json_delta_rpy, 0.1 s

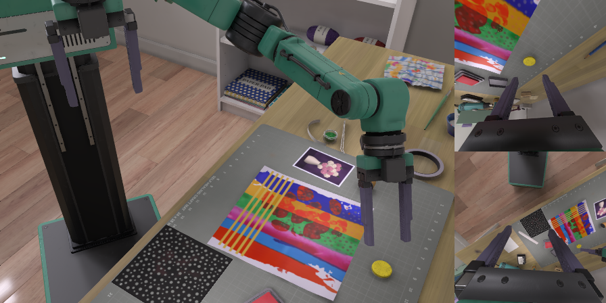R 385 65 329, 0 0 -100, 0 100 0, 80. L 608 450 80, 55 -14 -82, 25 97 0, 52. Camera 957 21 679, -71 29 -65, 38 93 0

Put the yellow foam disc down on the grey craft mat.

{"left": {"position": {"x": 2.9, "y": -0.6, "z": -13.7}}}
